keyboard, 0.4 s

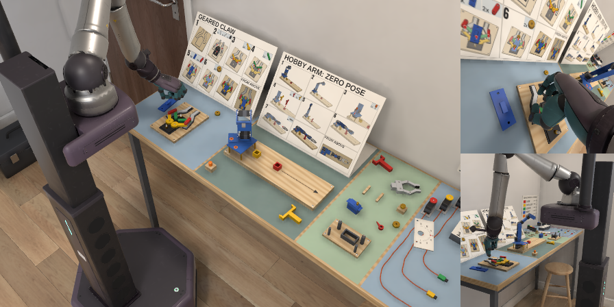R -257 1181 1457, 1 100 1, 100 -1 5, 11, tips 17 29 106, 17 66 108, 6 43 74, -10 41 66, -22 40 59. Base. Camera 1248, -2 72 70, 100 3 0

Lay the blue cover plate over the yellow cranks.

> a23 f16 w37 e28 little 1 -1 2
